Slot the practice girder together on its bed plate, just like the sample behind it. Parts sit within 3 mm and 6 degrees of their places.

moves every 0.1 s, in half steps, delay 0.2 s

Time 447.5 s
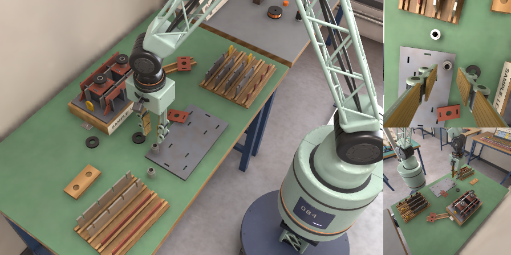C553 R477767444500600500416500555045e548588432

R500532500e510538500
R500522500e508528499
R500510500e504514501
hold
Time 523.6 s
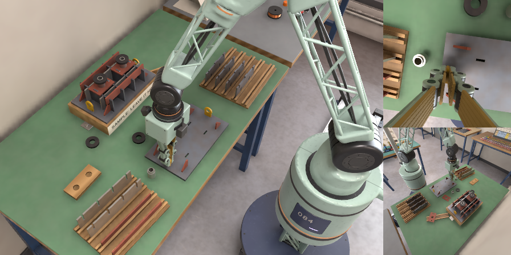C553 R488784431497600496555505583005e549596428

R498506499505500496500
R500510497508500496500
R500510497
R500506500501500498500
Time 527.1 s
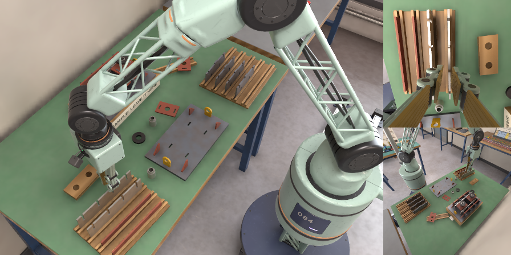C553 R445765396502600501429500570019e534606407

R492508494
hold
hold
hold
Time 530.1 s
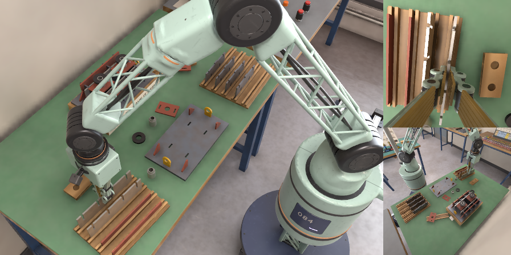C553 R442775394500600500423500563004e527611406

R521428528500498500500
R539444549
R556468569500498500500
R566488582502496501500
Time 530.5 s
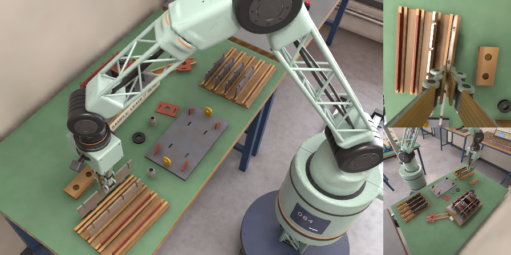C553 R447764400499600500422499563004e537603410

R571498588503496500500
R571498588504496498500
R571500588
R574500588504496498500
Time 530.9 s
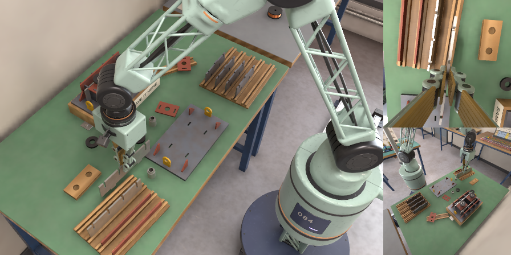C553 R461763417497600500420498560004e549596419

R573500589
R573498589504496498500
R571498588
R571498588505496496500
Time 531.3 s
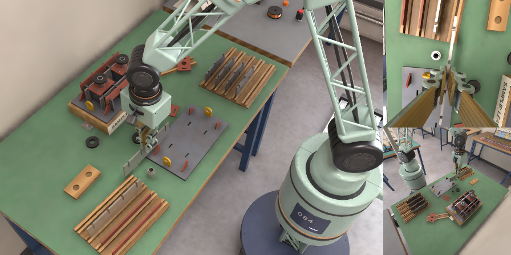C553 R478763438496600500418497558004e559591427

R571500588506496499500
R569504584
R562516574504498498500
R549532561505498496500
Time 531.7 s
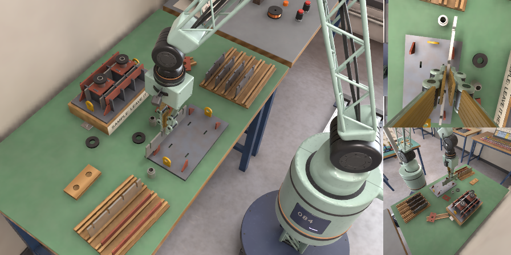C553 R491764454495600500417495556004e568588435

R530544540
R516546519
R505536506
R500522500
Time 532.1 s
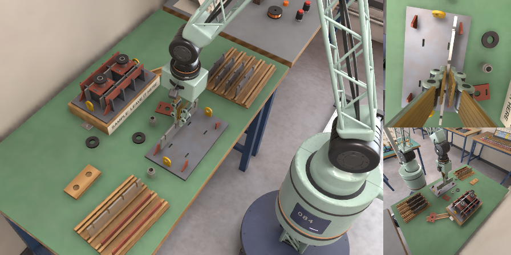C553 R499772463496600502417496555004e565590441

hold
R500500500
hold
hold
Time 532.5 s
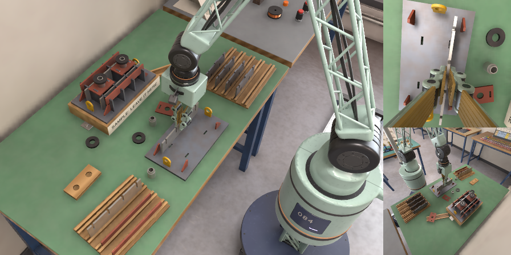C553 R499776463496600503417496555004e562591441

hold
R497504500
R497508500
R498510499
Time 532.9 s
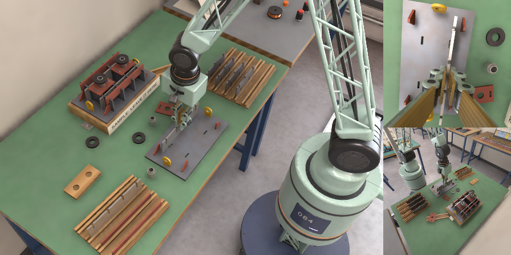C553 R499776463496600502417496555004e562591442

R501506498
hold
R503500500
R504500498
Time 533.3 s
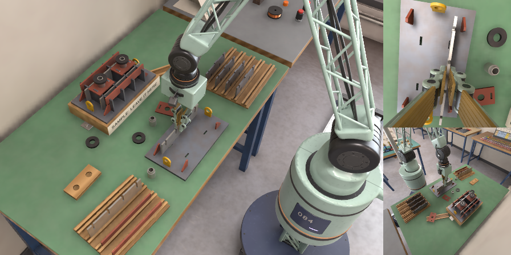C553 R499778463496600503417495555004e560592442

hold
R500504500500500497500
R498506503496500495500
R495506504495500494500
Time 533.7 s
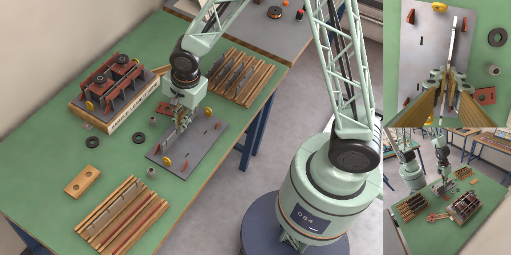C553 R499778463496600503417496555004e559592442

R496506502
hold
R500500500500500500500
hold
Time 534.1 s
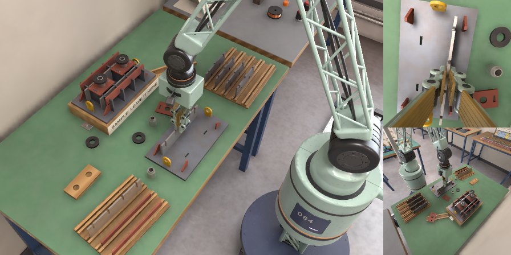C553 R499780463500600500417500555004e557594444

hold
R500496500
hold
hold
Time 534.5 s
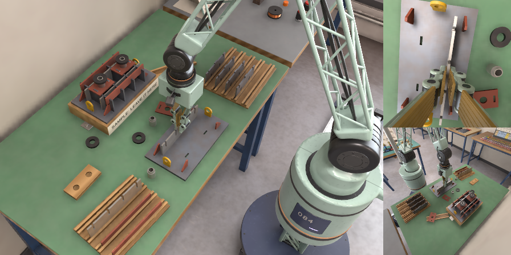C553 R499780463500600500417500555004e556594444

R500498500
R500500500500500500513
hold
hold
hold
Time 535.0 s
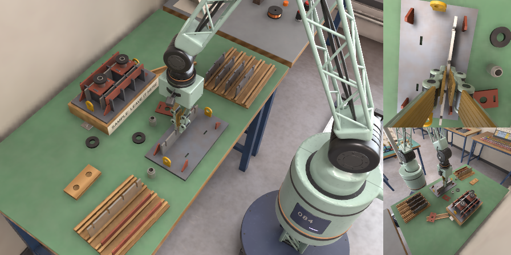C553 R499780463500600500417500555012e556594444

hold
hold
R500498500
R500490500
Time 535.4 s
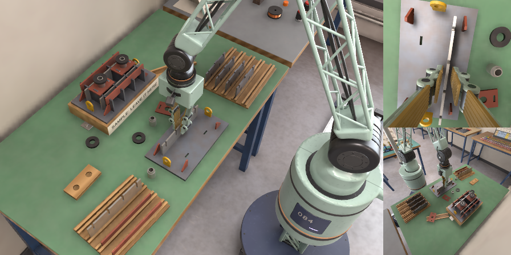C553 R499780464500600500417500555019e556594444

R500478500
R500454500
R498434496
R489422484
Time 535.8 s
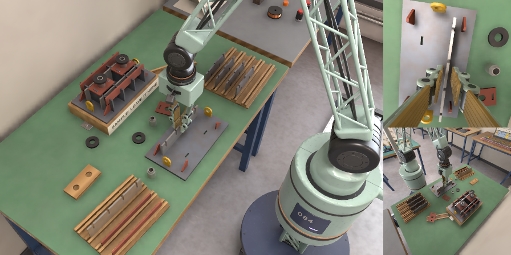C553 R498775464500600500417500555019e561592443

R479430467
R466452445501502498500
R455478427
R443498413498504499500
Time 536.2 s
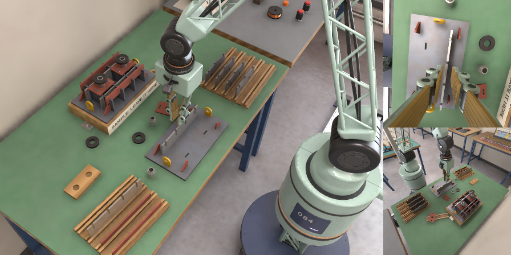C553 R493760455499600501417499556019e570587436

R442506407
R440508403497504500500
R441510401
R440512400496504502500
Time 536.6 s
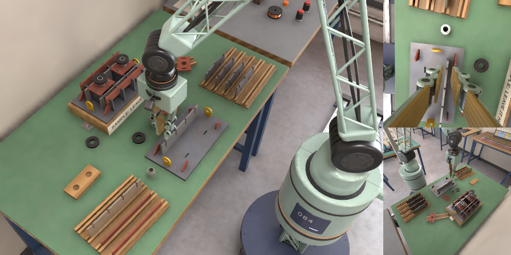C553 R481761436501600502419499558019e562590427

R438510402
R440510403494504501500
R440510403494504501500
R438512402495504504500
